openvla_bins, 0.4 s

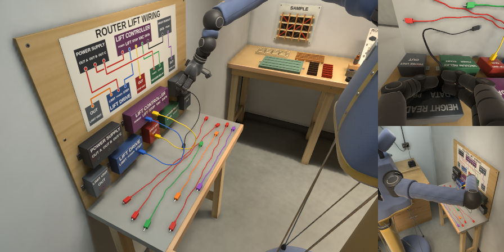R -29 -177 1198, -42 69 59, -41 44 -80, 6, tips 0 -17 160, 15 10 160, -15 13 162. Base. Camera 768, 0 -81 -58

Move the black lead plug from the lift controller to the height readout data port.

129 127 128 128 128 128 19 128 103 143 128 154 140 128 154 140 128 128 128
